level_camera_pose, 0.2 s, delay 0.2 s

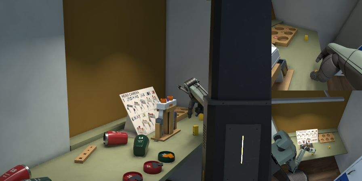R 365 416 1627, -18 95 26, 81 -1 59, 26, tips 20 24 149, 20 88 150, 8 52 90, -14 48 80. Base. Camera 1327, 0 16 99, 100 1 0
R591604657482595526581499559026t500500500i500500500m500500500r500500500 B500500500

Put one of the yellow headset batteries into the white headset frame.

R595613651492595529593497536027t500499500
